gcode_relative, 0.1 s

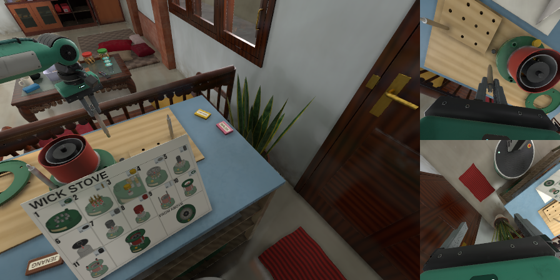R 390 -426 543, 0 0 -100, 0 100 0, 110. L 660 403 261, 2 0 -100, -75 66 -1, 15. Base. Head 0 47. Camera 135 0 678, 68 0 -73, 0 -100 0

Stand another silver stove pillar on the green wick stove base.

T2 G91 G1 X-6.8 Y21.1 Z4.4 A0.0 B0.0 C2.2 S0.0
